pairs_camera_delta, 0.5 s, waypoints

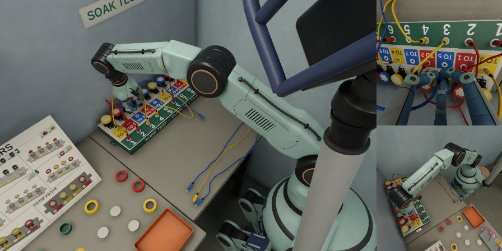R -212 -81 975, 15 49 86, -91 40 -7, 5, tips 0 -8 146, 12 3 145, -6 9 145. Base. Camera 781, -3 -65 -76

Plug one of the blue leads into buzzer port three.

position x=+0 y=+13 z=+16 rotation rx=-0.9 ry=+0.0 rz=+0.0 grip=+8 thumb thumb_x=+0 thumb_y=+20 thumb_z=-12 index index_x=-25 index_y=-11 index_z=-16 middle middle_x=+22 middle_y=-19 middle_z=-18 | base forward=+0 left=+0 turn_left=+0.0
